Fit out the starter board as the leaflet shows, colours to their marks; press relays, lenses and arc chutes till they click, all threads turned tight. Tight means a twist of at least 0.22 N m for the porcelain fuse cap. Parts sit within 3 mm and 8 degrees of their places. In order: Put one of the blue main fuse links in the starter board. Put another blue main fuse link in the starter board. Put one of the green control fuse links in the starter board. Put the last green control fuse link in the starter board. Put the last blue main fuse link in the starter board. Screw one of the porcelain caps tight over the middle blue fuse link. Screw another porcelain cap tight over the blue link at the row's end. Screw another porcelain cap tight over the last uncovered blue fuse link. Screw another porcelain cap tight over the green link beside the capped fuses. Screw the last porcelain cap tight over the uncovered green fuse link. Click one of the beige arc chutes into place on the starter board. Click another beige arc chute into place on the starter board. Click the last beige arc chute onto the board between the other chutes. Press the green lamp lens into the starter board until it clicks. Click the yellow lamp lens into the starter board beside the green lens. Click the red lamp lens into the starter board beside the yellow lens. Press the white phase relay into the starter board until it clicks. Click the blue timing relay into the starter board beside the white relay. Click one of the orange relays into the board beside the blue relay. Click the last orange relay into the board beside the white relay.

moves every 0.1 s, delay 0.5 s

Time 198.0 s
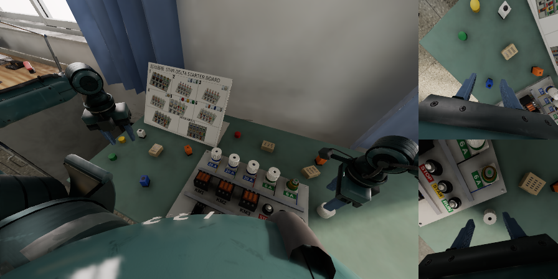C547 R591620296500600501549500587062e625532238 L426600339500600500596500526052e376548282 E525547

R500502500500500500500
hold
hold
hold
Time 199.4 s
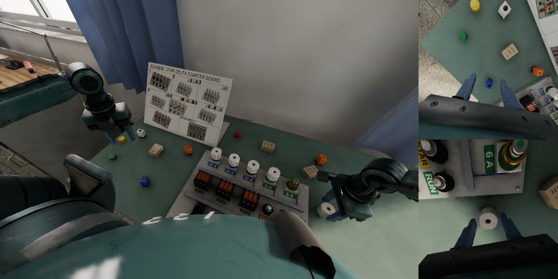C547 R596635293500600500526500597052e626540237 L426600339500600500596500526052e376548282 E525547

R500499500500500500460
R500500500500500500460
R500500500500500500460
R500500500500500500490
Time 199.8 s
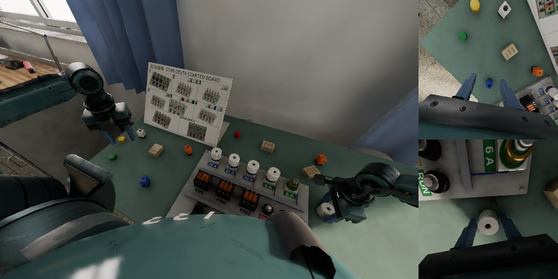C547 R596638293500600500526500597052e626541237 L426600339500600500596500526052e376548282 E525547

R500500500500500500490
R500500500500500500490
hold
hold
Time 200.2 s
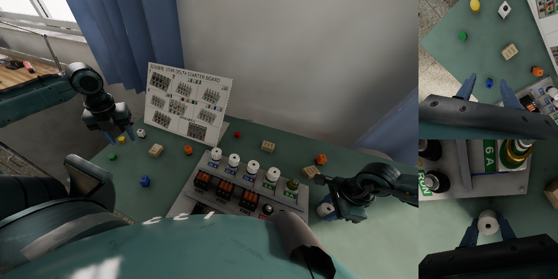C547 R596638293500600500526500597039e626541237 L426600339500600500596500526052e376548282 E525547

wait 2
R500490500
R500478500
R500465500
R498459501500497500500
R494462506500484500500
R490471510500470500500
R485482516500457499500
